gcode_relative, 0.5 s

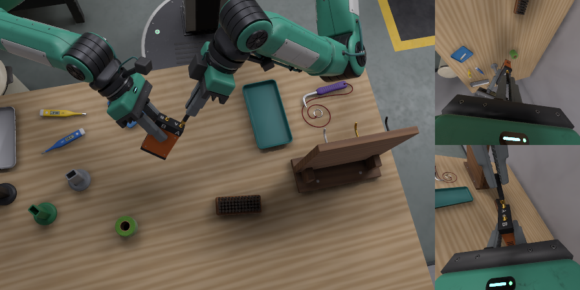R 596 -203 258, 58 55 -60, 80 -27 53, 25. L 576 -136 325, 37 -48 -80, 90 -2 43, 7. Camera 863 -166 1128, -25 8 -97, 14 99 5

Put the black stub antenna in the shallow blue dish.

T1 G91 G1 X-1.5 Y1.5 Z-5.5 A0.7 B0.8 C1.5 S0.2
T2 G91 G1 X-7.9 Y9.0 Z15.8 A9.6 B-9.2 C-18.3 S0.0
